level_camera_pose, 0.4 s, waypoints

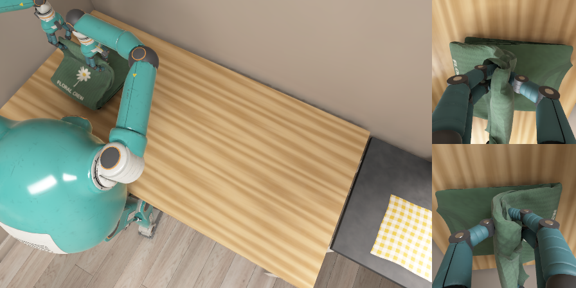R -463 989 767, 1 100 0, -56 1 -83, 6, tips 0 -11 143, 12 12 145, -12 11 145. L -635 988 879, 0 100 0, 55 0 83, 7, tips 0 11 143, 12 -14 145, -12 -12 145. Base. Camera 1958, 0 92 39, 100 0 0
R384747442501600500444501417006t500500500i500500500m500500500 L341747470500600500555500583007t500500500i500500500m500500500 B500500500

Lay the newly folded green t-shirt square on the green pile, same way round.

R391760452501600500445500417000t500521489i500483492m500484493 L348760480500600500555500583000t500479489i500518492m500516493
